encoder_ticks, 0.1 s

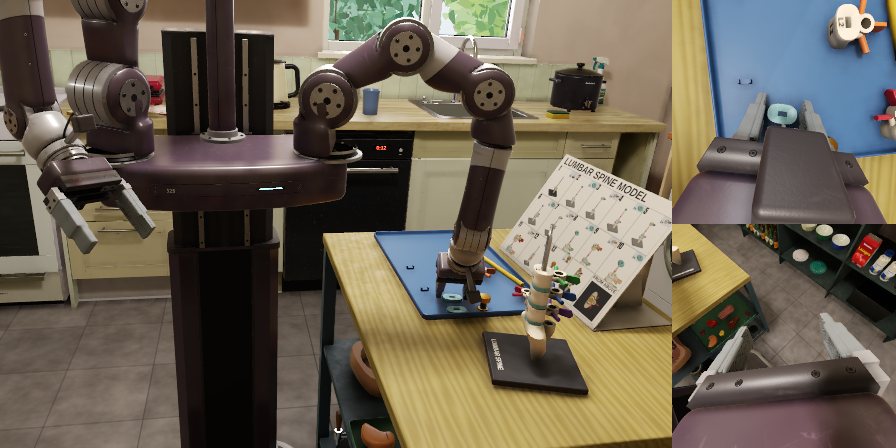R joints 41 -6 48 139 97 52 -11, 298 -164 303, 58 53 -62, 74 -65 13, 94. L joints 72 54 49 82 84 -33 9, 35 495 23, -52 15 -84, 28 96 0, 49. Torso joints 836. Base. Camera 1101 -48 627, -90 23 -36, 22 97 4
2511,1976,2593,3633,3156,2637,1926,94,2863,2661,2604,2983,3009,1674,2152,49,836,0,0,2048

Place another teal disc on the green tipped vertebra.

2511,1976,2593,3633,3156,2637,1926,94,2863,2661,2603,2984,3011,1675,2150,33,836,0,0,2048
